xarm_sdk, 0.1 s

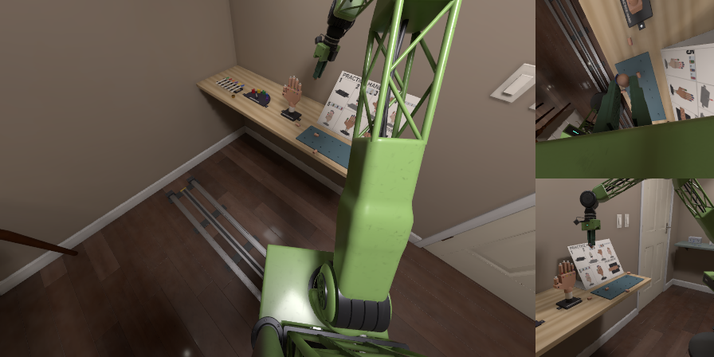R 926 78 299, -4 19 -98, 71 -68 -16, 16. Base. Camera 12 203 725, 57 7 -82, 12 -99 0
arm.set_servo_cartesian([926.4, 77.9, 299.2, -170.7, -6.5, 45.3])
arm.set_gripper_position(128)
base.move(0.0, 0.0, 0.0)

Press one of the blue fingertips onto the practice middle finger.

arm.set_servo_cartesian([963.8, 107.5, 309.9, -171.8, -15.5, 49.5])
arm.set_gripper_position(0)
base.move(0.1, 0.1, 0.0)
